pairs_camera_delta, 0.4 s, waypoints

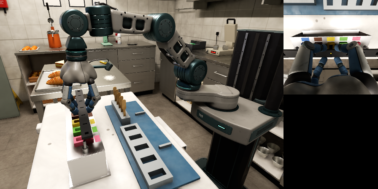R -204 40 575, -5 92 39, -38 34 -86, 39, tips 0 -29 156, 29 0 157, 0 29 157, -29 0 156. Base. Camera 1297, 0 -91 -41

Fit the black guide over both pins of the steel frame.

position x=-11 y=+11 z=-1 rotation rx=-0.2 ry=-0.2 rz=+0.6 grip=-14 thumb thumb_x=+0 thumb_y=+12 thumb_z=-5 index index_x=-20 index_y=+0 index_z=-10 middle middle_x=+0 middle_y=-20 middle_z=-10 ring ring_x=+20 ring_y=+0 ring_z=-9 | base forward=+0 left=+0 turn_left=+0.0
